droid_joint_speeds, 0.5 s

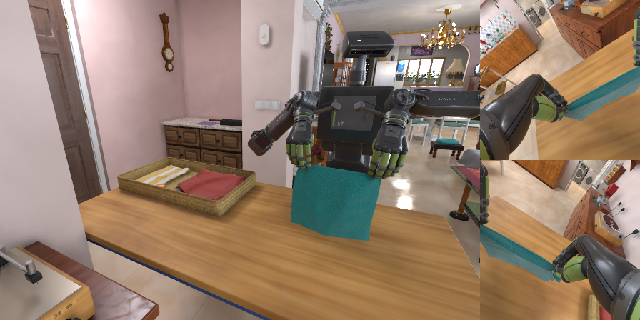R joints 55 26 -39 118 36 -105 54, 503 -102 1046, 4 14 -99, 100 3 4, 1, tips 16 34 125, 22 50 126, 4 50 126, -13 47 122, -27 49 110. L joints 96 41 -90 117 58 -76 82, 505 87 1048, 4 -13 -99, -100 1 -4, 0, tips 16 -35 125, 22 -49 125, 4 -50 125, -13 -47 122, -28 -49 110. Torso joints 444. Base. Camera 1242 41 1295, -84 -44 -31, -46 89 -1

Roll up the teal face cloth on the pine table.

[-0.01, 0.01, 0.01, -0.07, 0.01, 0.06, -0.05, 1.00, 0.000, 0.000, 0.000, 0.000, 0.000, 0.000, 0.000, 0.000, 0.000, 0.000, 0.000, 0.000, 0.000, 0.000, 0.000, -0.02, -0.04, -0.01, -0.09, 0.00, 0.03, -0.03, 1.00, 0.000, 0.000, 0.000, 0.000, 0.000, 0.000, 0.000, 0.000, 0.000, 0.000, 0.000, 0.000, 0.000, 0.000, 0.000, 0.000, -0.175, 0.108, 0.009]
